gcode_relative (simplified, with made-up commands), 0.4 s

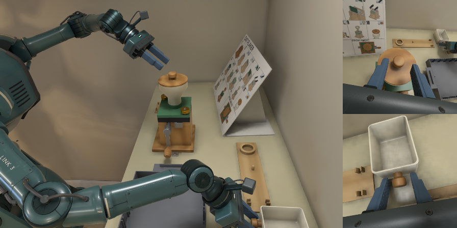R 631 -541 29, 58 -29 -76, -45 -89 0, 40. L 568 -77 305, 60 -50 -62, -65 -76 -1, 42. Base. Camera 345 -886 618, 24 82 -52, 94 -33 -8

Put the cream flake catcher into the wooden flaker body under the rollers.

T1 G91 G1 X0.7 Y0.3 Z-0.1 A0.0 B0.0 C0.0 S0.0
